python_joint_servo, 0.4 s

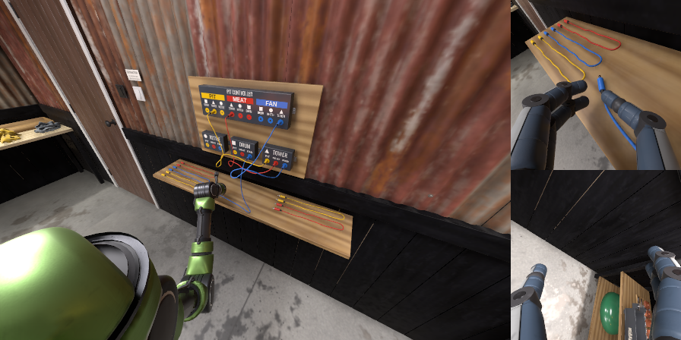R joints 6 -40 132 18 -63 27, 383 -244 738, 85 -24 -47, 23 -63 74, 126, tips 0 -75 146, 12 74 147, -12 74 147. L joints 31 20 102 18 -72 77, 636 584 909, 45 73 -51, 69 -65 -32, 16, tips 0 16 145, 12 -20 147, -12 -16 147. Torso joints 491. Base. Head 27 34. Camera 110 42 1515, 73 38 -57, 46 -89 0
right.servo_j([0.108, -0.705, 2.304, 0.310, -1.099, 0.476])
right.gripper.move(0.126)
right.move_thumb(0.000, -0.075, 0.146)
right.move_index(0.012, 0.074, 0.147)
right.move_middle(-0.012, 0.074, 0.147)
left.servo_j([0.544, 0.352, 1.787, 0.307, -1.251, 1.349])
left.gripper.move(0.016)
left.move_thumb(0.000, 0.016, 0.145)
left.move_index(0.012, -0.020, 0.147)
left.move_middle(-0.012, -0.016, 0.147)
torso.move(0.491)
base.move(0.000, 0.000, 0.000)
head.move(0.478, 0.600)

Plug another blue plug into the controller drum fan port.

right.servo_j([0.107, -0.704, 2.304, 0.309, -1.099, 0.477])
left.servo_j([0.555, 0.380, 1.719, 0.326, -1.221, 1.320])
left.gripper.move(0.015)
left.move_thumb(0.000, 0.016, 0.146)
left.move_index(0.012, -0.016, 0.147)
left.move_middle(-0.012, -0.015, 0.147)
